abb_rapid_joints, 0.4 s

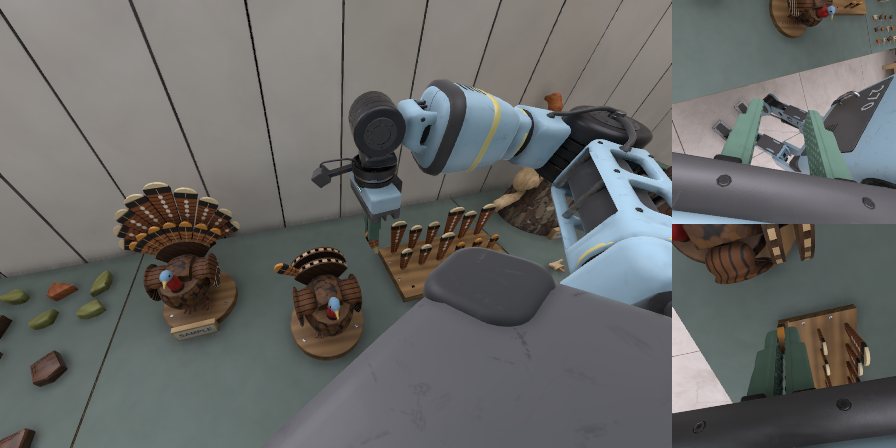R joints 118 71 -89 125 96 -100 -11, 379 -339 242, -3 -7 -100, 91 -42 0, 5. L joints 79 73 -21 123 -47 90 13, 329 257 410, 0 -70 -71, -72 -49 48, 37. Torso joints 458. Base. Head -40 42. Camera 146 -54 581, 57 -48 -66, -64 -77 0
T_ROB_R: MoveAbsJ [118.1,70.6,-88.7,124.6,96.4,-99.9,-11.1], vmax, fine, tool0;
T_ROB_R: g_MoveTo 4.7;
T_ROB_L: MoveAbsJ [79.2,73.1,-20.7,123.0,-47.4,90.2,13.0], vmax, fine, tool0;
T_ROB_L: g_MoveTo 37.5;
Set_torso [457.7];
Set_base [0.0,0.0,0.0];
Set_head [-40.0,41.5];

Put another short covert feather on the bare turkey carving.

T_ROB_R: MoveAbsJ [121.4,50.6,-92.4,115.0,99.1,-104.5,-0.8], vmax, fine, tool0;
T_ROB_R: g_MoveTo 0.0;
T_ROB_L: MoveAbsJ [79.2,73.1,-20.7,123.0,-47.4,90.1,12.9], vmax, fine, tool0;
Set_base [0.0,0.1,0.0];
